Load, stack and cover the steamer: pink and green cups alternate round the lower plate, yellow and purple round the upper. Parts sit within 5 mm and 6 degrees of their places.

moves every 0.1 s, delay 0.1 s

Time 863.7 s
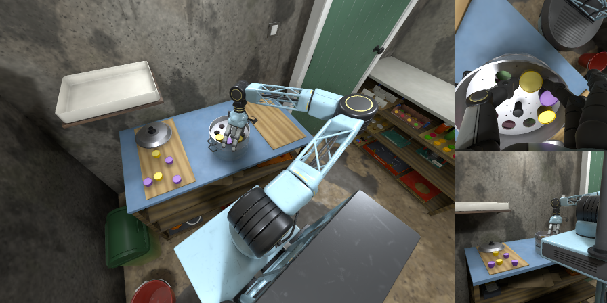C553 R511690423499599486451487414045t500464676i530610668m500532678r470610668e608605372

hold
R500499500i500501499r500501499
R500494500i500507495m500501500r500508495
R499487500i500510493r500509494
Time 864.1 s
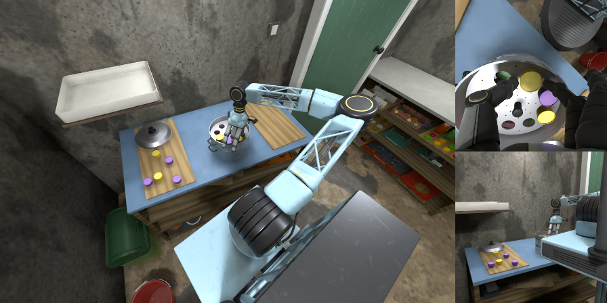C553 R512690423499599486451487414048t500463676i530611667m500534678r470610667e608604372

R497475498t500501500i500510493r500509494e498488499
R492468495t500499500i500508494m500502500r500508494e495483500
R479472488t500498500i500505496r500506495e491484505
R465482479i500503497m500502500e484487512
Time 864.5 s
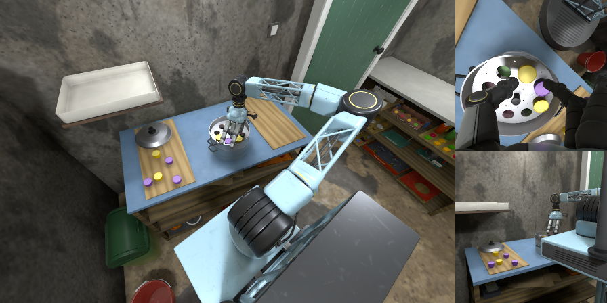C553 R509680422499599486451488414049t500463676i530622659m500535678r470622659e607600371

R455492474r500501499e477491519
R452496471r500503497e474495522
R451498470499499500500e473496523
R450499470e470496524
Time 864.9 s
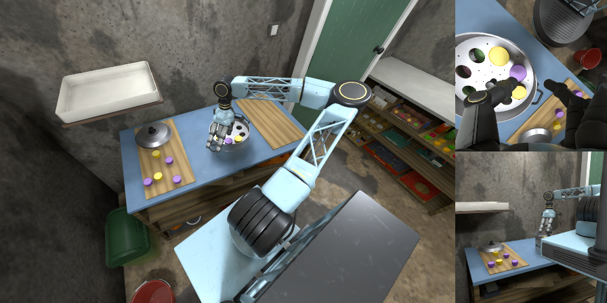C553 R491677411500599486451488414052t500461676i530624657m500536678r470622659e599595378

R450499471e465496525
R450498471e464496524
R451498470e462495523
R451498470e459497523
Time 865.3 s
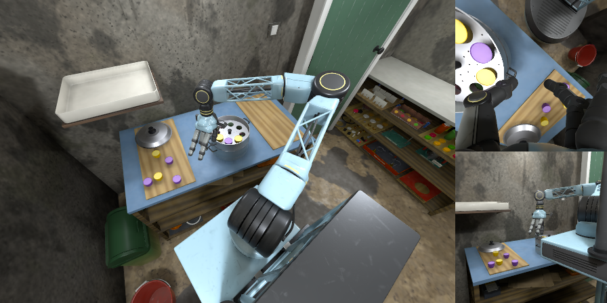C553 R471676399500599485451487414052t500461676i530624657m500536678r470622659e585593388

R451499471e457496522
R450499471500499501500e453499522
R450498470e452497520
R451499470e450498518
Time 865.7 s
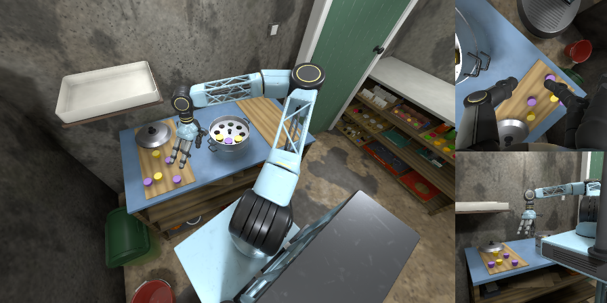C553 R450675387500599486452488413052t500461676i530624657m500536678r470622659e567591398

R452504471e448500516
R453510472e449505515
R460524477e453511513
R470538483e462520512
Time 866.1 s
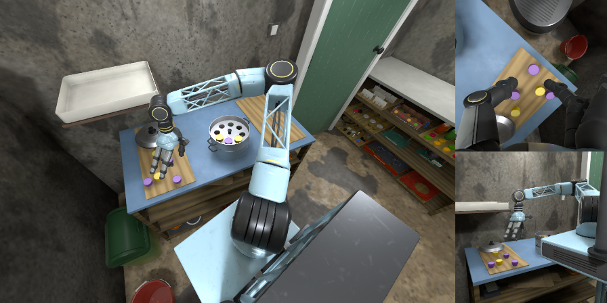C553 R431678375500599485452487413052t500461676i530624657m500537678r470622659e545590405

R484550490e476528510
R494554496e487531508
R500550500e494529506
R501541501e496524504
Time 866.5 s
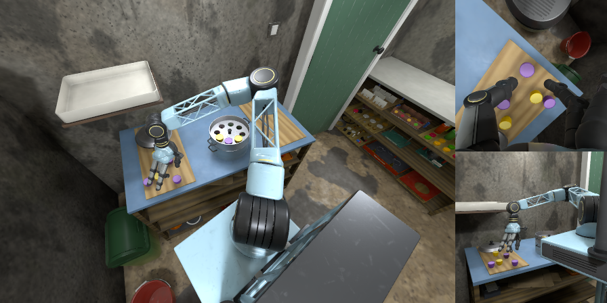C553 R424698372500599485452487413052t500461676i530624657m500537678r470622659e533600409

R501528500e497517502
R501517500e498511501
R501508501e501505501
R500504500e499502500
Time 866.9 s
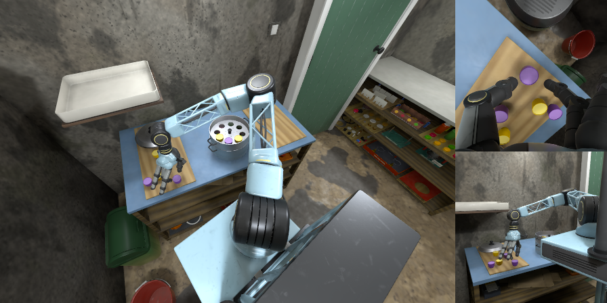C553 R424709372500599485452487413052t500461676i530624657m500537678r470622659e532607410

Re499501500
R500500500
hold
hold
